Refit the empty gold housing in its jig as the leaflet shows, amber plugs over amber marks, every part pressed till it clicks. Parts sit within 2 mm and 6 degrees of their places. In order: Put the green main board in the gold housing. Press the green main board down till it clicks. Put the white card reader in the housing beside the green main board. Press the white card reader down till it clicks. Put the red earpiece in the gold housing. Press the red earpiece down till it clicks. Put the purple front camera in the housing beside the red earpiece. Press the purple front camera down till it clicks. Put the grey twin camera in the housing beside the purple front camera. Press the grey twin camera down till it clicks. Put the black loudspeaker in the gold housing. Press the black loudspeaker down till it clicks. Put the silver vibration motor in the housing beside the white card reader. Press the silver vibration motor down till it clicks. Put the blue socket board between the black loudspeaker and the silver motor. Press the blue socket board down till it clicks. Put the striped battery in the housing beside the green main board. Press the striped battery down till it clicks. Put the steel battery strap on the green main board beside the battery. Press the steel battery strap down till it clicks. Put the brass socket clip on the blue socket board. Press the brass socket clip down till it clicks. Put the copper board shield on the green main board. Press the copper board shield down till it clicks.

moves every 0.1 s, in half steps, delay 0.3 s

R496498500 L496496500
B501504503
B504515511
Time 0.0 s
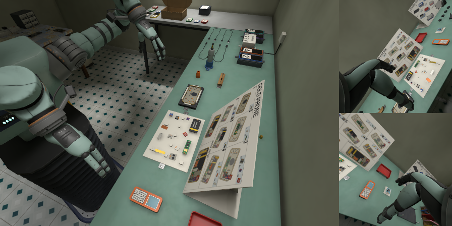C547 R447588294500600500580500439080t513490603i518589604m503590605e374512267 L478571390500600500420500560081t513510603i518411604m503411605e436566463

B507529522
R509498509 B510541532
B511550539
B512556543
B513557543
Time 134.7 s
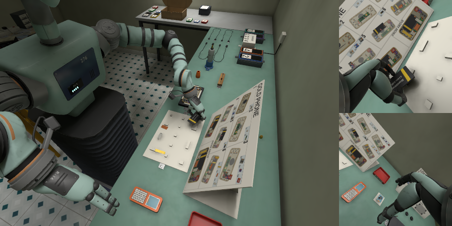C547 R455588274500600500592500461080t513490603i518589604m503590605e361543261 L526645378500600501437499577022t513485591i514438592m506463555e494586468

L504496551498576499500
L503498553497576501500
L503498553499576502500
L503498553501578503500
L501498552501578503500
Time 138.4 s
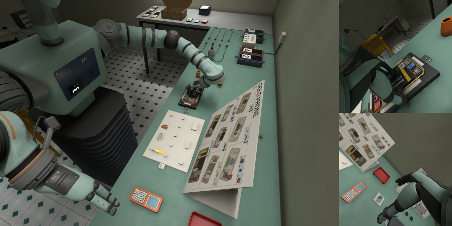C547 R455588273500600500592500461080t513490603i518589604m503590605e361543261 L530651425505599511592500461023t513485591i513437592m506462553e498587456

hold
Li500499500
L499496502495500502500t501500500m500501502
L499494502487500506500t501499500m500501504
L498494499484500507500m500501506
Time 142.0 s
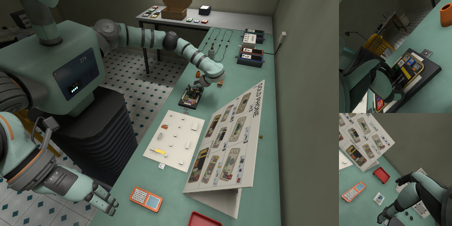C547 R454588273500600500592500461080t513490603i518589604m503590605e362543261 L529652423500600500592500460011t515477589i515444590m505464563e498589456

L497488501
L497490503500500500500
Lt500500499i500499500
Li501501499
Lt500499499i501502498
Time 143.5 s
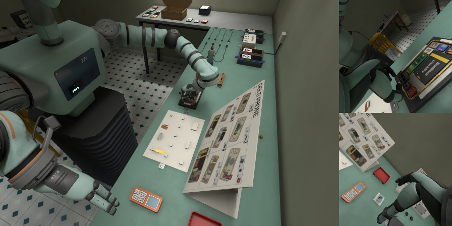C547 R455588273500600500592500461080t513490603i518589604m503590605e362543261 L514645402500600501592500460013t515478590i514443592m505464563e500585450

L426498398
L429496402
L434496406
L441498419498498499500
L451498434
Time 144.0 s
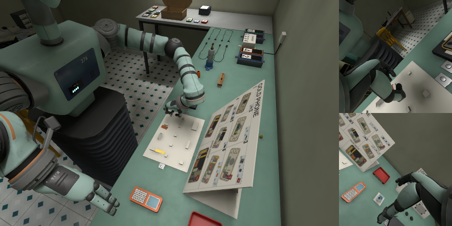C547 R455588273500600500592500461080t513490603i518589604m503590605e362543261 L494644373500600501592500460013t515478590i514443592m505464563e500588430

L463500451
L474500466
L485500483
L493498495
hold
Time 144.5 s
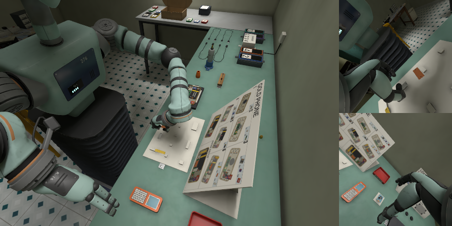C547 R455588273500600500592500461080t513490603i518589604m503590605e362543261 L482645356500600501592500461013t515478590i514443592m505464563e496590415

hold
hold
L499508502
L499520502
L499526502
L499528504500498500500
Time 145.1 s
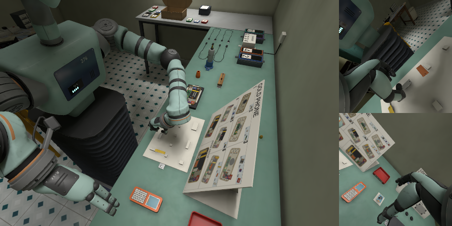C547 R455588273500600500592500461080t513490603i518589604m503590605e362543261 L482646355500600500592500461013t515478590i514443592m505464563e495591414

L499524504
L499516502
L499510502
L499506504
hold
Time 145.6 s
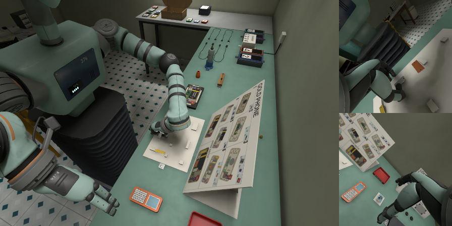C547 R455588273500600500592500461080t513490603i518589604m503590605e362543261 L482653355500600500593500462013t515478590i514443592m505464563e494596413

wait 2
Lt500496500i500505500
hold
Lt500496500i500505500
Li501505500
Lt500498500i501505500
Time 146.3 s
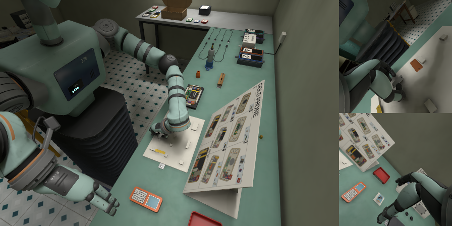C547 R455588273500600500592500461080t513490603i518589604m503590605e362543261 L482654355500600500592500462010t515477590i514445592m505464563e493597413

Lt500498500i501505500
Lt500498500i500505500
Lt500502500i500501500
L499498502t500499499i500502498m500500499
Lt501497498i501503497m500500497
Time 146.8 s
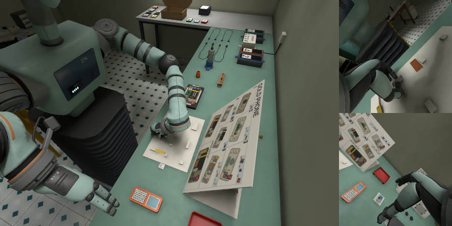C547 R455588273500600500592500461080t513490603i518589604m503590605e362543261 L482654355500600500592500462003t515473590i516452592m505464563e493597413

hold
Lt500496499i500504499m500500497
Lm500500497
hold
Lm500500497
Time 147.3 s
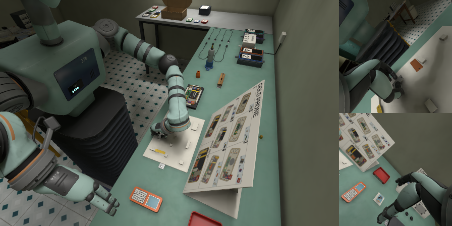C547 R455588273500600500592500461080t513490603i518589604m503590605e362543261 L482654355500600500592500462003t515474590i516453591m505464560e493597413

L499494502
L499488502
L500476506500498500500i501503498m500499498
L505460515500492500500
L519458535500478500500
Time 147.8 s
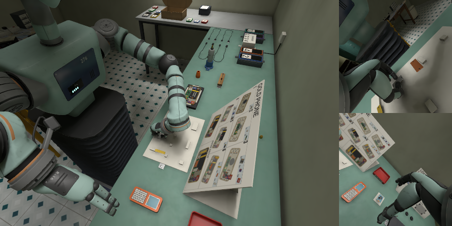C547 R455588273500600500592500461080t513490603i518589604m503590605e362543261 L482653355500600500592500462003t515474591i515453592m505463556e494596413

L536468563500460500500
L551482584499448502500
L557492595499442502500
L558498600500440500500
L558498600500442500500
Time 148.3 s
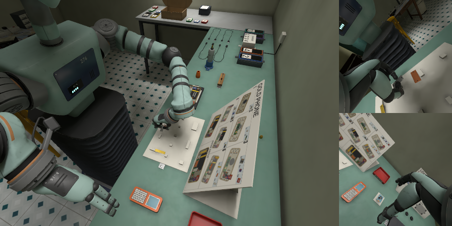C547 R455588273500600501592500461080t513490603i518589604m503590605e362543261 L488645364501600500599500484003t515473591i516453592m505462554e499592432

L559498598500442500500
L559498598502440501500
L558498595502440501500
L555498592500442500500
L547500583500442500500
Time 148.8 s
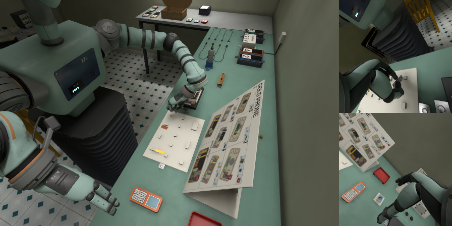C547 R455588273500600500592500461080t513490603i518589604m503590605e361543261 L504645391500600500592500540003t515473591i516453592m505462554e495589465

L542502570500442500500
L532506555500448500500
L522510538500458500500
L512512524501470498500
L506508513501482498500
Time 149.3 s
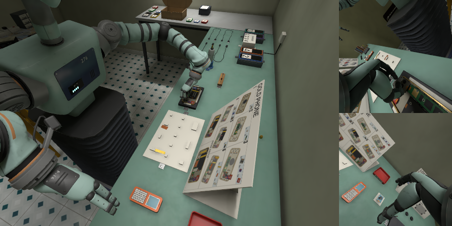C547 R455588274500600500592500461080t513490603i518589604m503590605e362543261 L518646414500600500556500583003t515473591i516453592m505462554e485585484

hold
L500498500500498500500
hold
L497498501
hold
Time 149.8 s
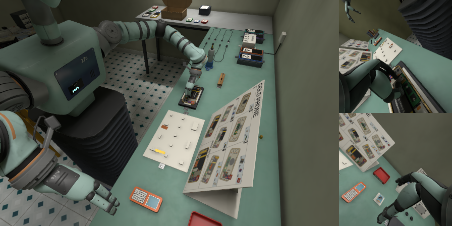C547 R455588274500600500592500461080t513490603i518589604m503590605e362543261 L521648419500600500538500592003t515473591i516453592m505462554e482584487

L497500501500502500500
L497506501500508500500
L498510499500508500500
L498510499500504500500
L497506501
hold
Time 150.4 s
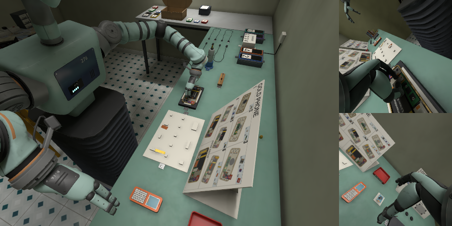C547 R455588274500600500592500461080t513490603i518589604m503590605e362543261 L521650419500600500541500591003t515473591i516453592m505462554e483586486

hold
Lt500497499i500502499
Lt500499500i500501500
Lt500501500i500499500
Lt500502500i500498500
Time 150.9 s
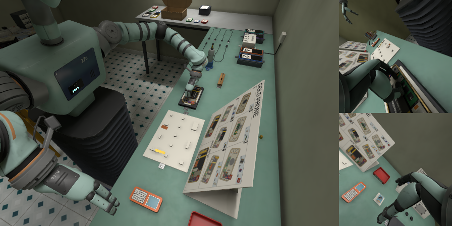C547 R455588274500600500592500461080t513490603i518589604m503590605e362543261 L521651419500600500542500591003t515473591i516453592m505462554e483587486

Lt500503500i500497500
Lt500503500i500497500
Li499495500m500501503
Lt500499500m500500505
Lt500499500m500501506
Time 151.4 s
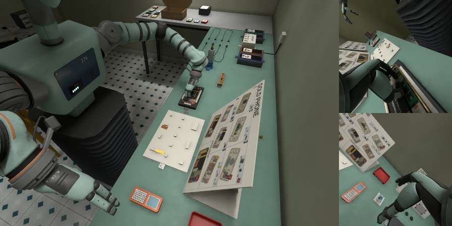C547 R455588274500600500592500461080t513490603i518589604m503590605e362543261 L521651419500600500542500591006t515475591i516451592m505462554e483587486

L502494501m500500505
L504490501
hold
hold
hold
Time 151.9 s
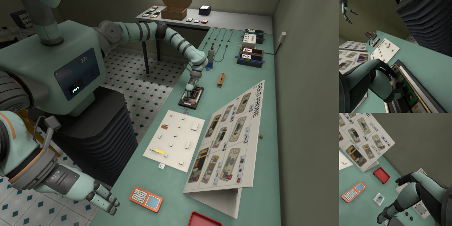C547 R455588274500600500592500461080t513490603i518589604m503590605e362543261 L521651419500600500542500591008t514475590i515446592m505463561e483586486

hold
L498496499
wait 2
Lt500497500i500503500
Lt500495500i500505500
hold
Li501505500
Li501505500
Lt500498500i501505500
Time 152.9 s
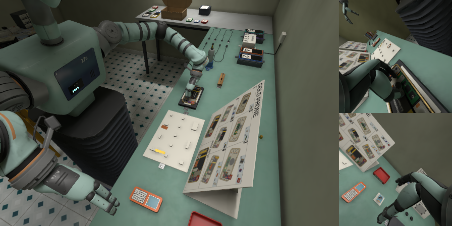C547 R455588274500600500592500461080t513490603i518589604m503590605e362543261 L522650419500600500542500591004t514472590i515449592m505463562e483586486

Lt500497500i500505499
Lt500496500i500504499
Lt500496500
L498498499t500496500
Lt500498500i500501500
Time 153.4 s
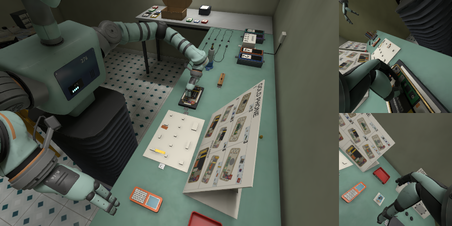C547 R455588274500600500592500461080t513490603i518589604m503590605e362543261 L522650419500600500542500591000t515469591i516456592m506463562e483586486

Lt501498498i501503498m500500499
Lm500500498
L498498499m500500497
L498500499t500498499i500503499
L497502501m500500498
L497502501
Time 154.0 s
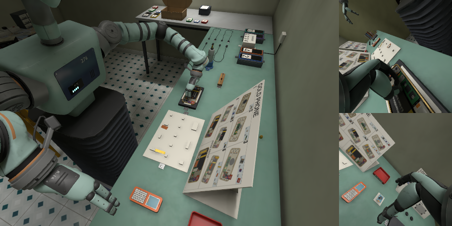C547 R455588274500600500592500461080t513490603i518589604m503590605e362543261 L522650418500600500542500591000t515467590i517458591m506463560e483586486

Lm500500499
hold
L499500502500504500500m500500499
L499502502500508500500
hold
